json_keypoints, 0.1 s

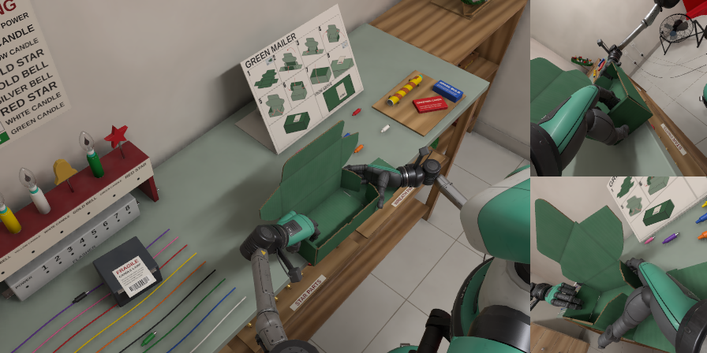R 453 -282 51, 24 97 -9, 97 -25 -2, 96, tips 15 -29 114, 21 123 113, 4 121 116, -13 119 114, -27 113 96. L 500 -63 54, 5 -30 -95, 36 89 -27, 28, tips 15 -24 124, 23 -68 125, 6 -66 125, -10 -41 63, -21 -39 57. Base. Camera 221 587 1142, 33 -55 -76, -86 -51 0
{"right": {"points": [423.7, -397.6, 61.3, 396.8, -267.3, 52.2, 509.1, -296.0, 49.3], "thumb": [15.3, -28.9, 113.8], "index": [21.3, 122.6, 113.3], "middle": [4.3, 120.5, 116.5], "ring": [-12.8, 119.0, 114.2], "little": [-26.8, 113.2, 95.8]}, "left": {"points": [494.4, -26.5, 168.0, 508.5, -41.4, 47.4, 491.3, -84.4, 60.3], "thumb": [15.4, -23.8, 123.6], "index": [23.4, -68.1, 125.4], "middle": [6.1, -65.6, 124.9], "ring": [-9.6, -40.8, 63.2], "little": [-20.9, -39.3, 57.2]}, "base": [0.0, 0.0, 0.000]}

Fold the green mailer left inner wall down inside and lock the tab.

{"right": {"points": [425.2, -398.3, 52.3, 397.5, -268.0, 47.2, 510.0, -295.9, 42.7], "thumb": [15.0, -28.2, 113.9], "index": [21.2, 122.3, 113.5], "middle": [4.3, 120.7, 116.4], "ring": [-12.8, 118.7, 114.3], "little": [-28.1, 113.7, 95.4]}, "left": {"points": [498.3, -23.5, 157.7, 508.8, -46.2, 38.8, 495.2, -80.0, 50.2], "thumb": [15.4, -29.2, 122.6], "index": [23.4, -62.2, 124.3], "middle": [6.1, -59.2, 123.9], "ring": [-9.6, -40.8, 62.2], "little": [-20.6, -39.3, 57.0]}, "base": [0.0, 0.1, 0.000]}
